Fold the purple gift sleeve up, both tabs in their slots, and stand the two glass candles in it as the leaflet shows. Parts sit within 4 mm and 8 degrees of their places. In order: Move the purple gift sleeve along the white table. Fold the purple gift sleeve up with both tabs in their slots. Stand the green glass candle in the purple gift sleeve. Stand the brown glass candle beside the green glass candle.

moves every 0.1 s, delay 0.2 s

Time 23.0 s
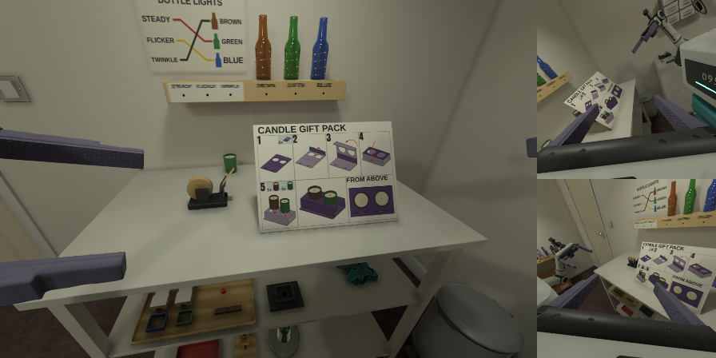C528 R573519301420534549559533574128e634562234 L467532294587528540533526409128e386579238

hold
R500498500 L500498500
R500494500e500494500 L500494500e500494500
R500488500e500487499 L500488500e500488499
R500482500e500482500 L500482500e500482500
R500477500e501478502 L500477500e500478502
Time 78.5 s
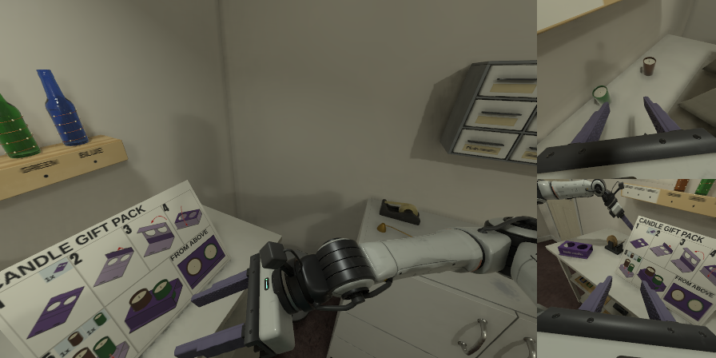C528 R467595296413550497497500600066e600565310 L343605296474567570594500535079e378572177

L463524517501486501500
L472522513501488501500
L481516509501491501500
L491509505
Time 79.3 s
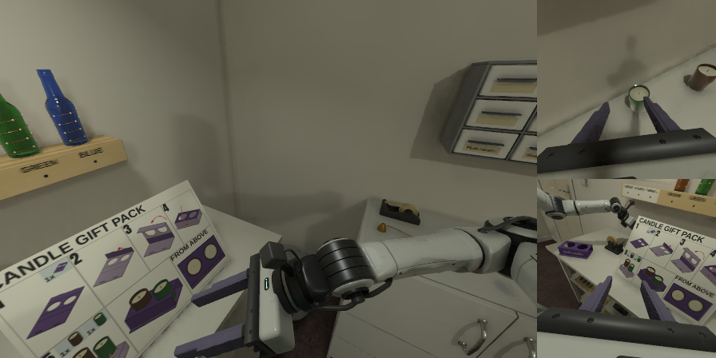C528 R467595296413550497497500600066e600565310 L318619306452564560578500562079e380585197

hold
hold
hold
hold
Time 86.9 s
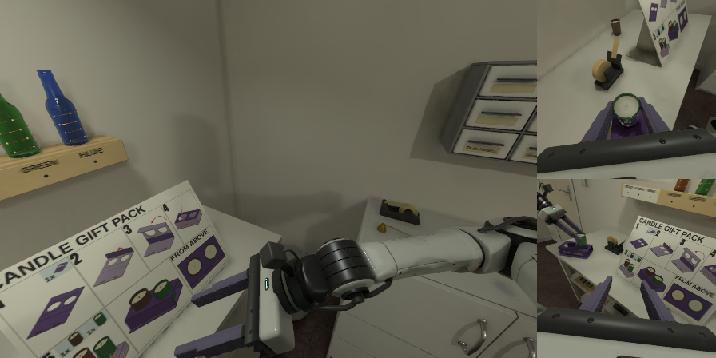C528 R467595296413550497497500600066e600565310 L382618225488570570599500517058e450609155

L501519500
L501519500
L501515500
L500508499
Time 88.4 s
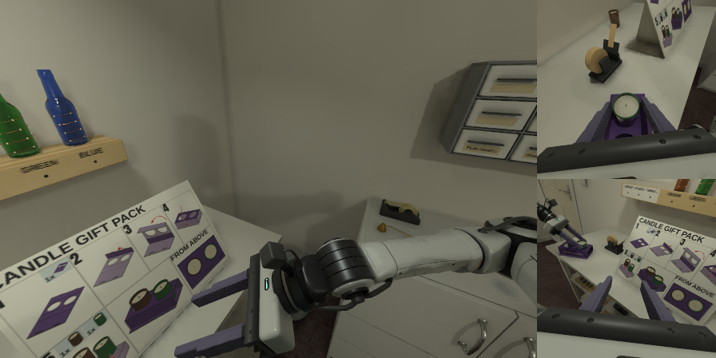C528 R467595296413550497497500600066e600565310 L382629225488570570599500517069e457610158

L495465500e475496492
L487465510
L478470524501502500500
L472475534502502500500
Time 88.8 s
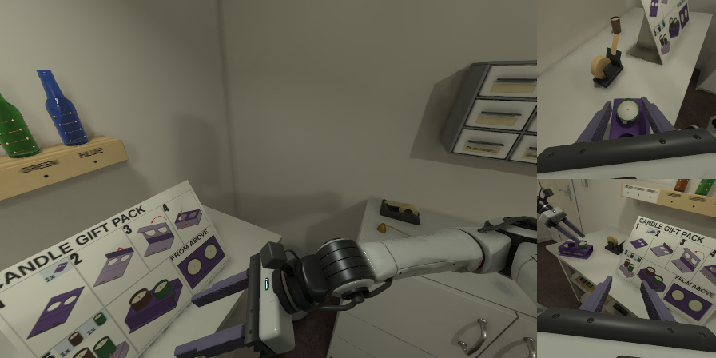C528 R467595296413550497497500600066e600565310 L381618225488570570599500517069e451608155

L471478538502502500500
L474481541502502501500
L477485544502502501500
L479489547502501501500
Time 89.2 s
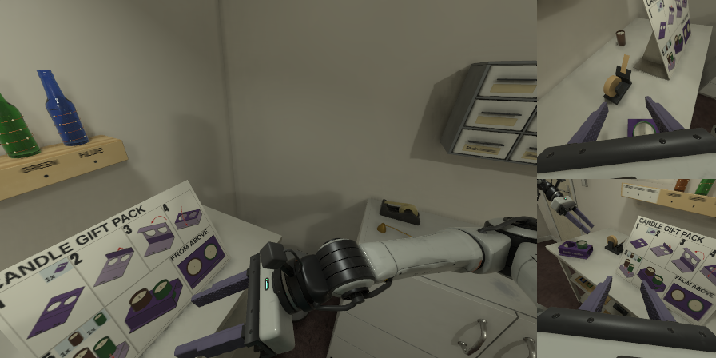C528 R467595296413550497497500600066e600565310 L370606238490569572599499514086e426606156

L481493549502501501500
L484496550503502500500
L486497551e470492526
L487498551502501501500
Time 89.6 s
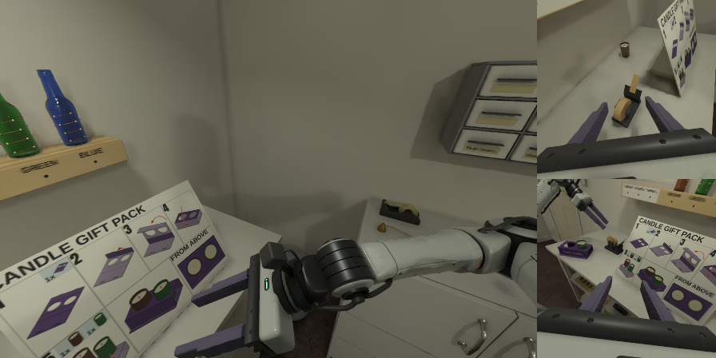C528 R467595296413550497497500600066e600565310 L361601258492568573599500511086e407601164

L488500552503502501500
L489502552
L490503552502501501500
L491504553503502501500e484493536
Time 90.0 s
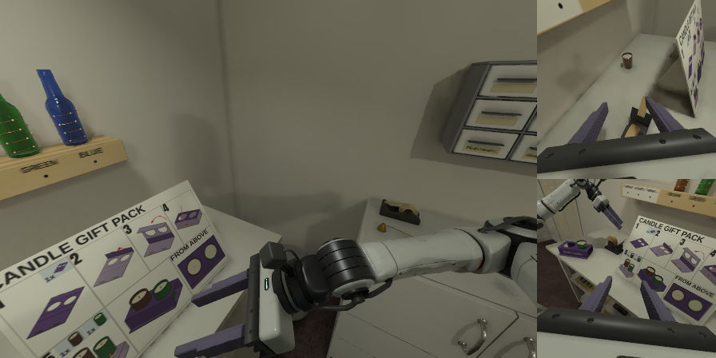C528 R467595296413550497497500600066e600565310 L355600280494566575600499508086e393596175

L493506553503502500500e489498541
L495508553503502500500e493500543
L497509553503502501500e498502544
L499512553502502501500e503503546
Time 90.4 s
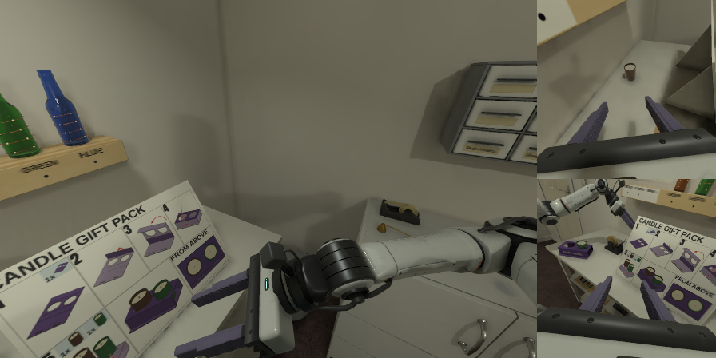C528 R467595296413550497497500600066e600565310 L350602302496564577600499506086e385591191

L502515553502502501500e506503546
L505517552503502501500e509503544
L507519551503502500500e512502543
L509520548502502500500e514500541
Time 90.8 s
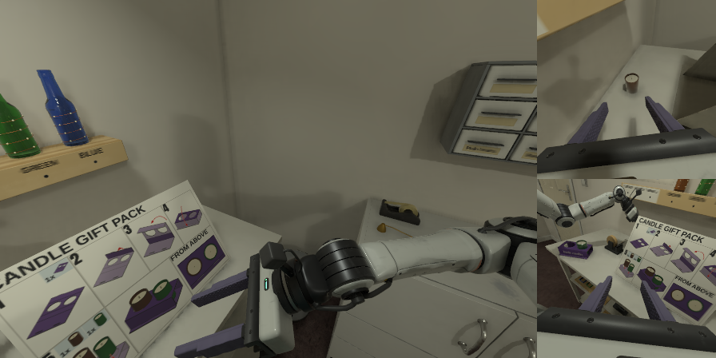C528 R467595296413550497497500600066e600565310 L349607325498562578600499503086e384591211

L511521544502502501500
L511519537
L510516529501501501500
L508510519
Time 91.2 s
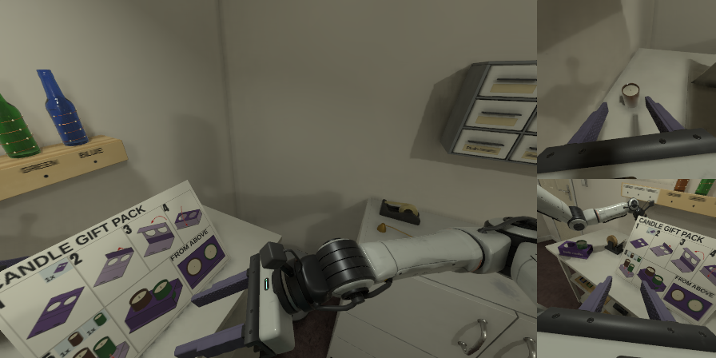C528 R467595296413550497497500600066e600565310 L351615345501560580600499500086e389591228

L505505508
hold
hold
hold
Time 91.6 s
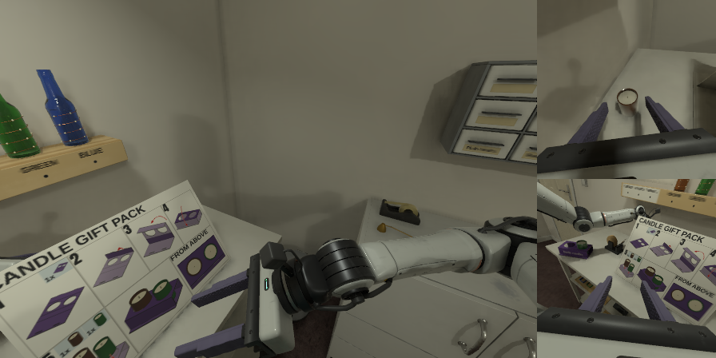C528 R467595296413550497497500600066e600565310 L354620353501559581600500499086e392590235

L501506508
L501511515
L501514519
L502515520
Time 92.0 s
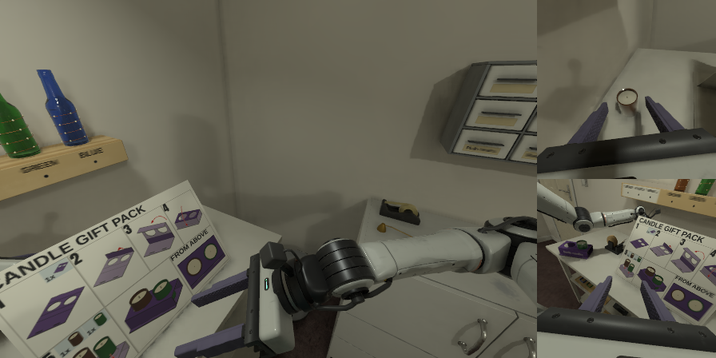C528 R467595296413550497497500600066e600565310 L354621355501559581600500499086e393590237

L502514518
L501511514
L500506508
hold
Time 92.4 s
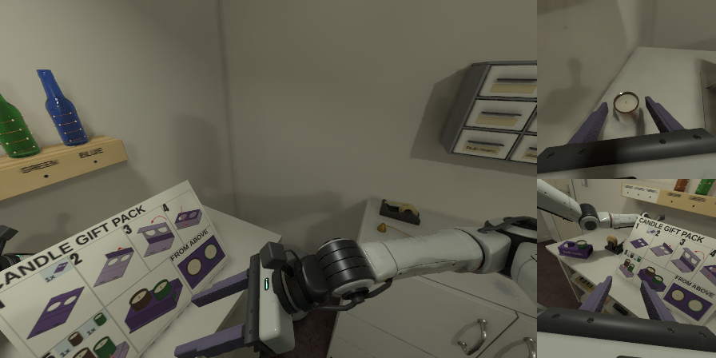C528 R467595296413550497497500600066e600565310 L355627363502559581600500498086e396585246

hold
L499501499500500500460
L499501500500500500460
L500500500500500500460
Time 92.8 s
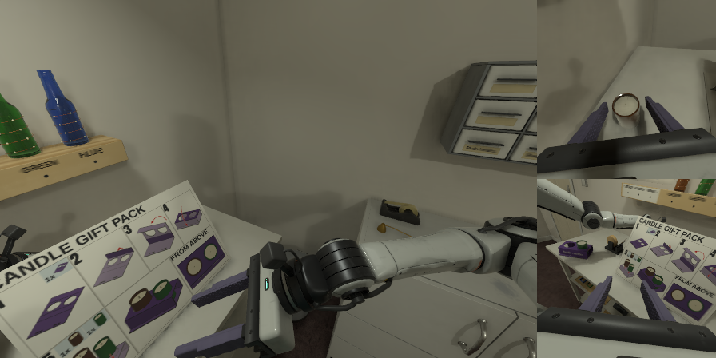C528 R467595296413550497497500600066e600565310 L355629365501559581600500499086e397583249

hold
L500500500500500500460
L500500500500500500460
L500500500500500500490
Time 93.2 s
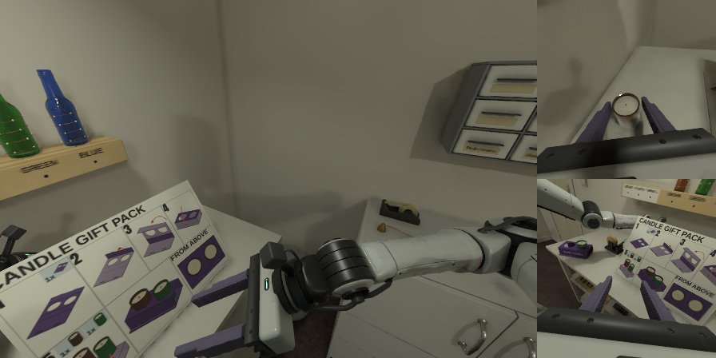C528 R467595296413550497497500600066e600565310 L355629365501559581600500498058e397583249

L500500500500500500490
L500500500500500500490
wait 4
L500488496
L500475492
L500461486501499500500
L502455480e488510475
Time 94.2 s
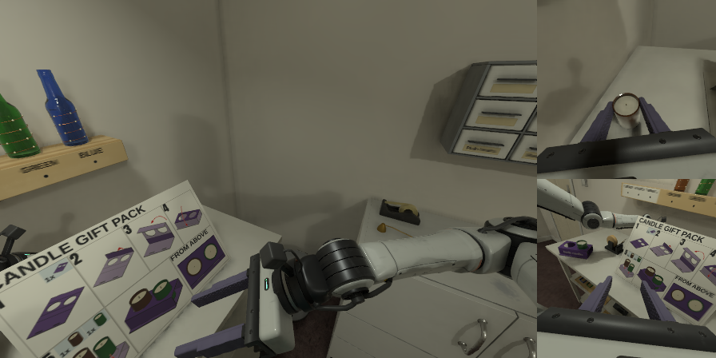C528 R467595296413550497497500600066e600565310 L355628364501559580600500499058e397583248

L504453474e487508474
L504453471501499500500e486504474
L505454469e486501475
L506455467500500500500
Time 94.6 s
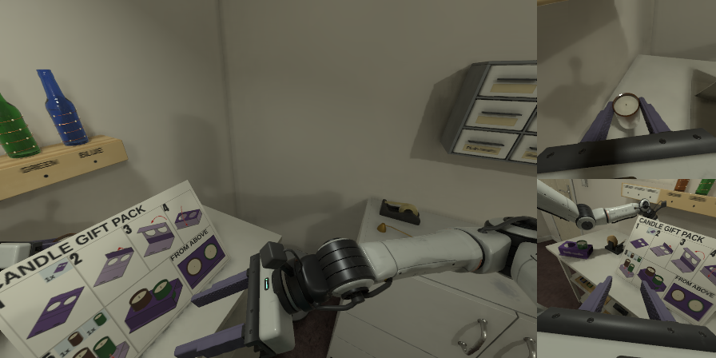C528 R467595296413550497497500600066e600565310 L356609356500559581600500500058e391587237

L505459463499500500500
L505463460499499500500
L504468455499499501500
L504474452498499502500
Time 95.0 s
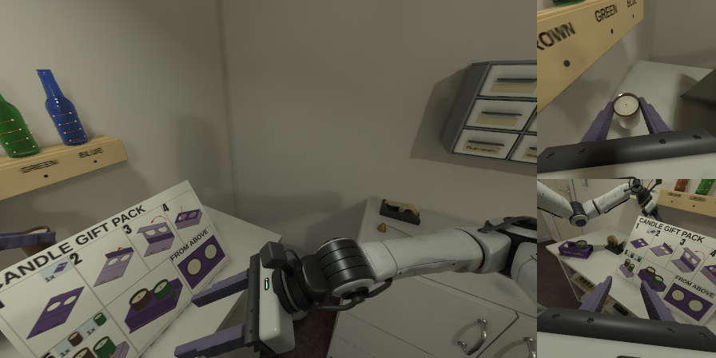C528 R467595296413550497497500600066e600565310 L358591341498560580600501502058e385586226

L503479449497499503500e490496465
L503483448497499504500e493496463
L503486447497500504500e495495460
L502488445496500503500e497495461
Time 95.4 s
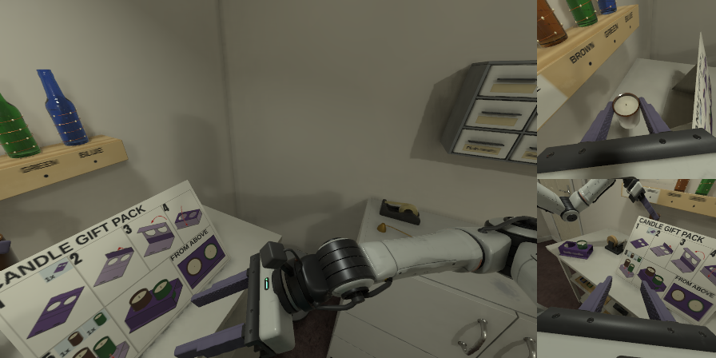C528 R467595296413550497496500600066e600565310 L360580323495561579600504504058e380585211

L502491445496499503500e501498464
L502493445496499504500e505503468
L502494444495499505500e508508474
L501495444495499505500e510510478
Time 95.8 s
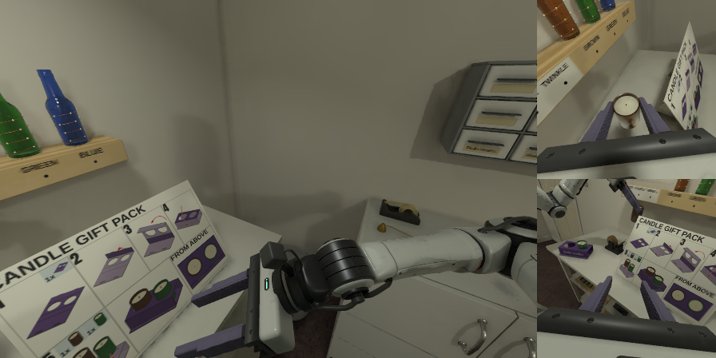C528 R467595296413550497496500600066e600565310 L362574297489565575599510505058e379584194

L501497444495499504500e511506472
L501499444495499504500e512501465
L502500444495499504500e514500463
L502501444496498504500e518502463
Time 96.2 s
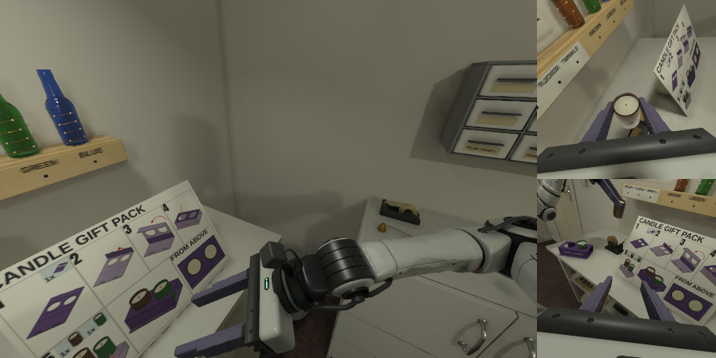C528 R467595296413550497496500600066e600565310 L363573272483569571598518506058e384588182

L503503444496499504500e523505464
L504505445497499503500e528506464
L505508445498499502500e535507462
L506512446499499501500e543507461
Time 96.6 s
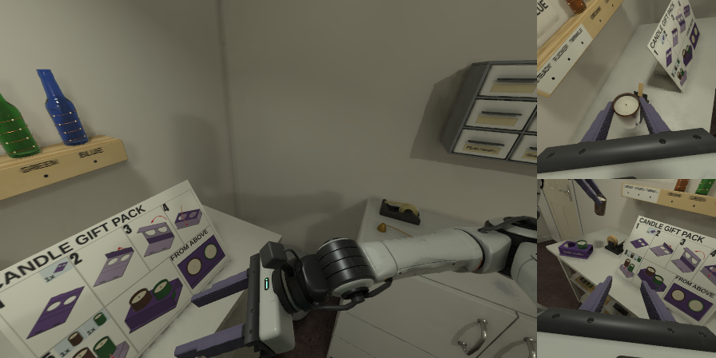C528 R467595296413550497496500600066e600565310 L365573248477571566597524507058e393589167

L508517448500499500500e553507462
L510521451501499498500e562506464
L512527455503499496500e568506471
L514533461505499495500e564513488
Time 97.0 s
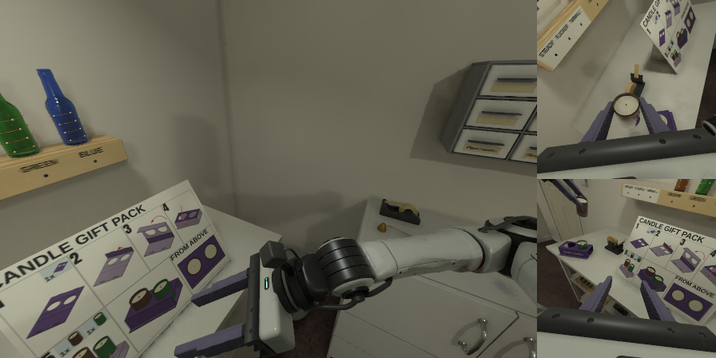C528 R467595296413550497496500600066e600564310 L368578225475572565596526508058e412593150

L516539470507500493500e561515498
L518542478508500491500e556511503
L518543486508500490500e546512509
L517541493509500490500
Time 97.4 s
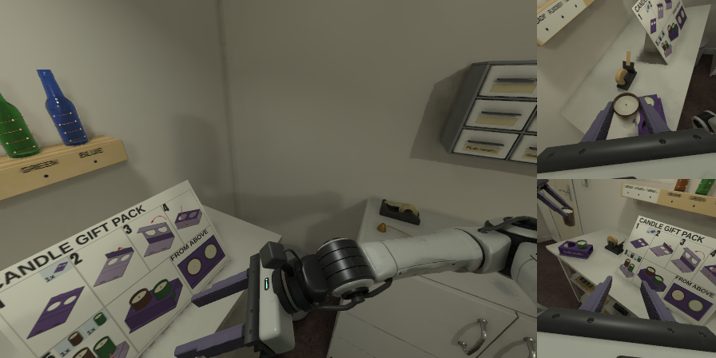C528 R467595296413550497497500600066e600565310 L374593209480568570598518511058e440598144

L513534498508500492500
L510525500505500494500
L506513500502500497500
hold
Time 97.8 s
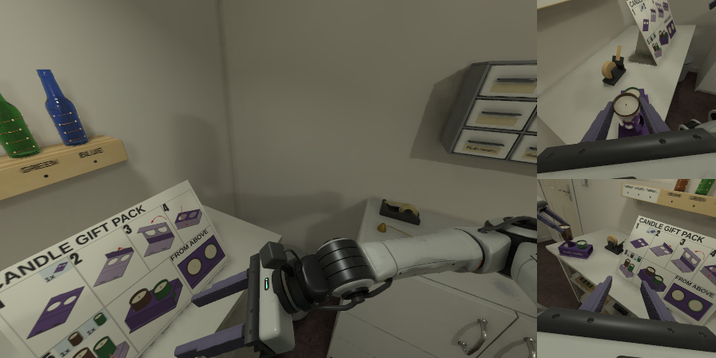C528 R467595296413550497497500600066e600565310 L381611205488560579599503512058e456604150

hold
hold
hold
L499505501
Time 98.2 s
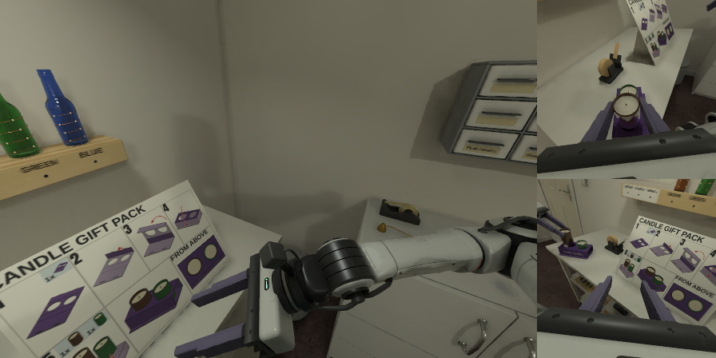C528 R467595296413550497497500600066e600565310 L383614205490559580599500512058e458605151

L499511501
L500514501
L500514501
L500516500
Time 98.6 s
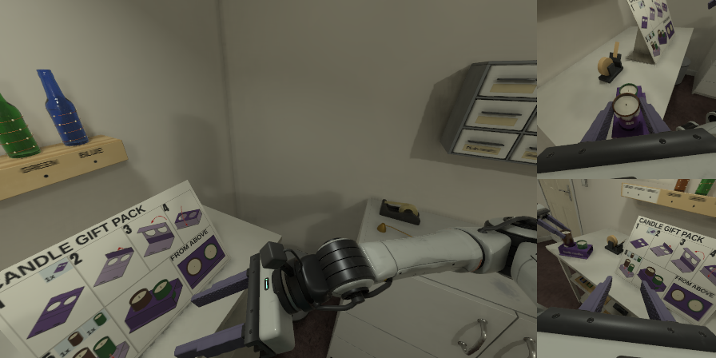C528 R467595296413550497497500600066e600565310 L382617205490559580599501512058e459605152

L501519500
L501519500
L501516500
L501509500
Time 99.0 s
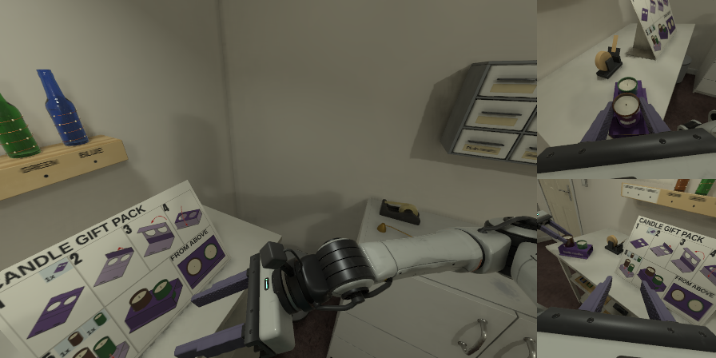C528 R467595296413550497497500600066e600565310 L383624205490559580599500512058e461607155

hold
hold
L501502500500500499511
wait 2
L501502500
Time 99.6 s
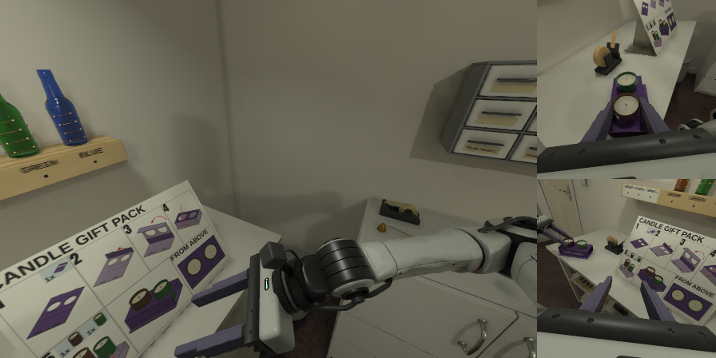C528 R467595296413550497497500600066e600565310 L383628205490559580599500512058e462607156

hold
hold
L500494498
L500483496
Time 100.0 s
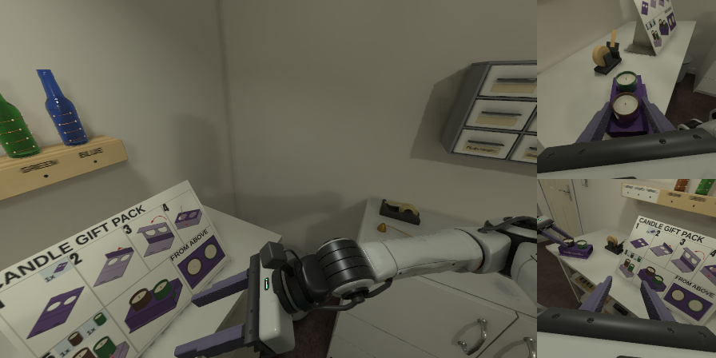C528 R467595296413550497497500600066e600565310 L383629205490559580599500512069e462607156

L501473492e494494491
L502467487e492491487
L502467479e494487484
L503472469e496485483
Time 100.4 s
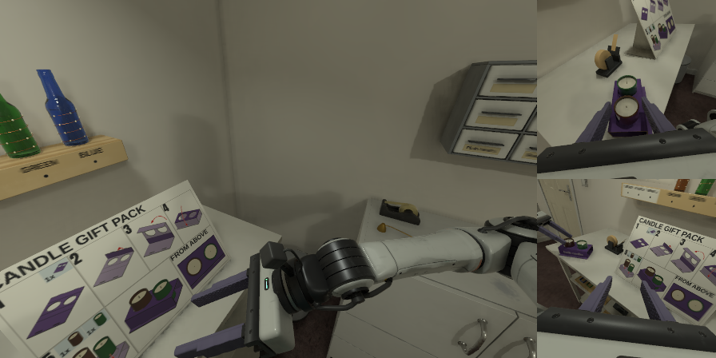C528 R467595296413550497497500600066e600565310 L383622203490559580599500512069e461606154

L503479468
L503485475
L502491484
hold
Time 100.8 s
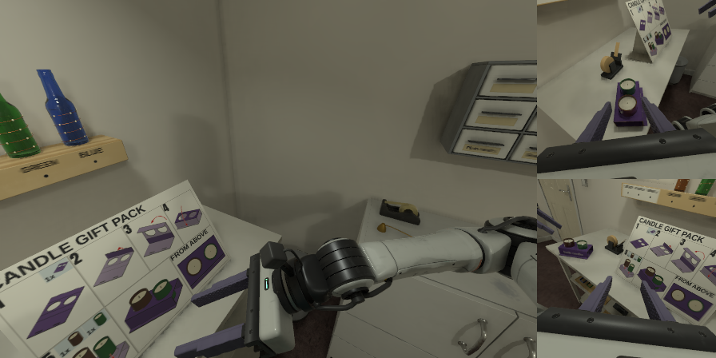C528 R467595296413550497497500600066e600565310 L384609192490559580599500512069e459600147

L500499499
L500500500
hold
hold
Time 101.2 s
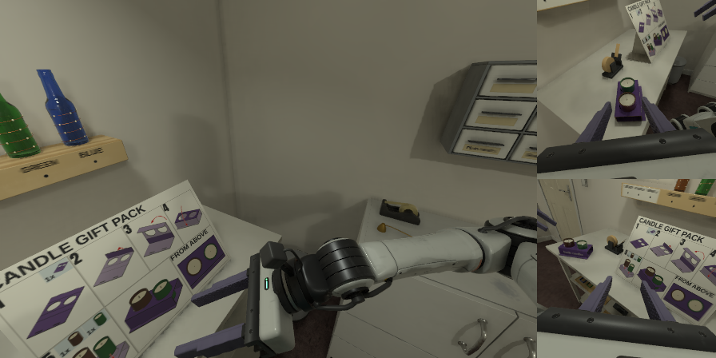C528 R467595296413550497497500600066e600565310 L385607188490559580599500512069e459598145

hold
hold
hold
hold
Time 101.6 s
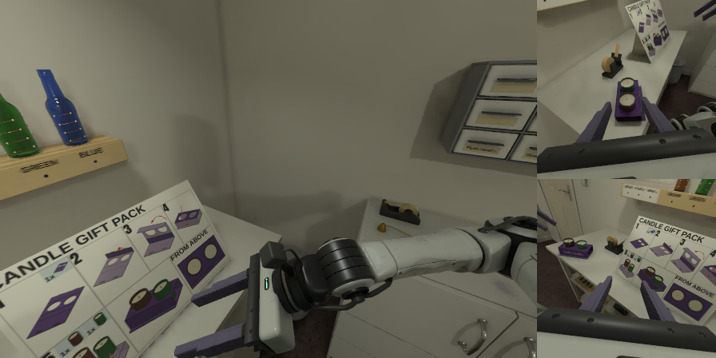C528 R467595296413550497497500600066e600565310 L385607187490559580599500512069e459598145

hold
hold
hold
hold
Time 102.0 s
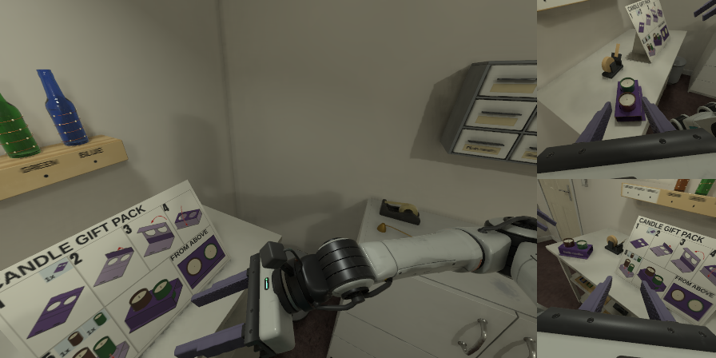C528 R467595296413550497497500600066e600565310 L385607187490559580599500512069e459598145

done
